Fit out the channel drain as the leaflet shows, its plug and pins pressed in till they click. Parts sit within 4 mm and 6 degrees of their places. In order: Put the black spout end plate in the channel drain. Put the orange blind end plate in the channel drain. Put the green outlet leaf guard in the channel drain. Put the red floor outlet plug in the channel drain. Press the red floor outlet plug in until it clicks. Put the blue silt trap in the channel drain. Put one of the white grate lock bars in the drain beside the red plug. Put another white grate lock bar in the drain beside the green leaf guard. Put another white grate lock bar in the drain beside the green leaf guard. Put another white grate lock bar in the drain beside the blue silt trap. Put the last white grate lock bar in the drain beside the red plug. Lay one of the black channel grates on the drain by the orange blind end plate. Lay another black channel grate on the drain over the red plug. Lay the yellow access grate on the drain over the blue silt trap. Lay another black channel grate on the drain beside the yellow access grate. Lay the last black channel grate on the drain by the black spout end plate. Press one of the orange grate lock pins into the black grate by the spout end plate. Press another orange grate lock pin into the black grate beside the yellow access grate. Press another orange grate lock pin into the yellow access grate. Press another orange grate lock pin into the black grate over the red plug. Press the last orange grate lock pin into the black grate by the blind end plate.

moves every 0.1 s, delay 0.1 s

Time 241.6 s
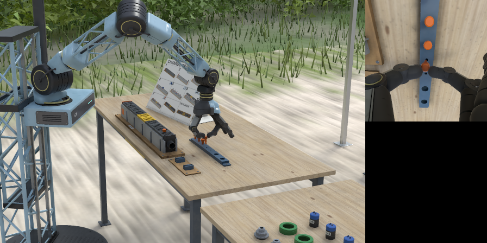C517 R521717884500600500592500538009t500481658i530611668m500514660r470611668e448580829

R450464527t500504498m500495497e468459511
R443473530i500493504m500494497r500494503e469461515
R439480532t500505498i500494503m500493497r500493504e470464517
R438484533t500505497i500494503m500492496r500493504e471467519
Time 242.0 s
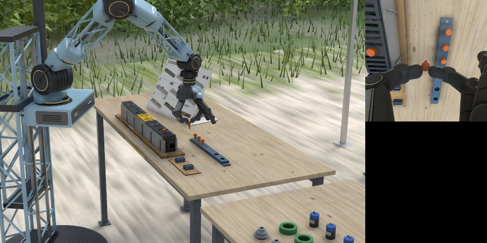C517 R498703896501600500592499538009t500481658i530601673m500514660r470602673e432559836

R438488533501499501500t500506497i500495502r500494503e472470521
R438491533i500495502e474473522
R439495532r500497501e478477523
R450503526e487485520
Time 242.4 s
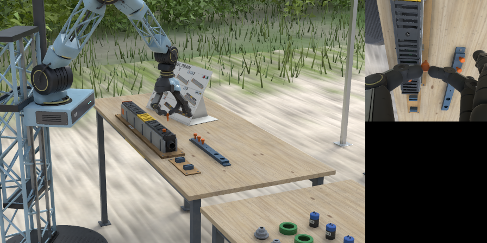C517 R474699909501600500592499539009t500482658i530596676m500514660r470596676e421547845

R467513518e501496515
R484516509e509504508
Rt500505497m500493496e507504502
R498502501t500503498m500495497
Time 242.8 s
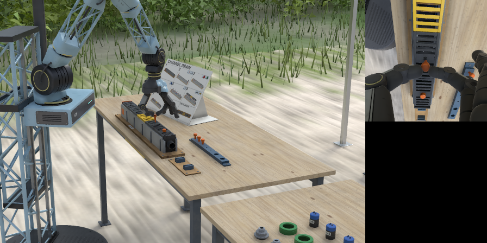C517 R465704913500600500592500539009t500482658i530595676m500514660r470595676e422547850

R499499501500500500500i500504498m500496498r500505498
Ri500508496r500508496
Ri500509496r500509495
R501500499i500507496r500507496
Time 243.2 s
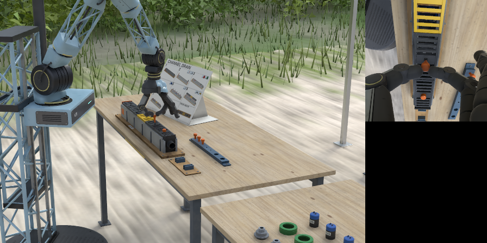C517 R464703914500600500592500539009t500482658i530602673m500514660r470601673e422546851

R502502498503500503500
R503504498504500506500i500503498r500503498
R503506497504500506500
R501507499
